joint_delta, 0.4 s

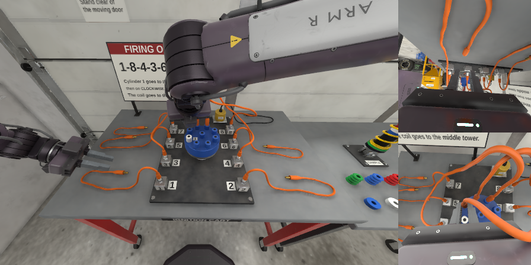R joints 143 10 -111 107 -63 13 0, 494 38 161, 55 9 -83, 16 -99 0, 13. L joints 119 97 -112 108 -73 51 30, 392 309 62, 9 -83 -56, 99 11 0, 24. Torso joints 556. Base. Head 0 43. Camera 137 3 442, 73 0 -69, 0 -100 0

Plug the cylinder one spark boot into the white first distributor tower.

R500506499504500498498487 L500498499502505499505500 B500500500 E500500
